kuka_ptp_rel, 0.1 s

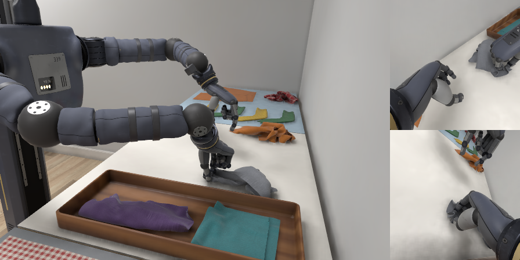R joints 73 7 -69 48 93 -66 -50, 641 42 14, 0 2 -100, 12 99 2, 0, tips 15 39 123, 17 54 124, 7 45 63, -10 42 56, -22 42 51. L joints 93 53 -95 105 59 -59 68, 609 209 104, 6 -17 -98, -100 -7 -5, 29, tips 15 -16 124, 15 -77 125, 6 -43 74, -10 -40 66, -21 -39 59. Torso joints 554. Base. Camera 888 -612 401, -39 86 -34, 90 43 4

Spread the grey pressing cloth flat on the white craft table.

R: PTP_REL {A1 0.22, A2 0.11, A3 0.08, A4 0.31, A5 -0.02, A6 -0.22, A7 0.32}
L: GRIP(29.1)
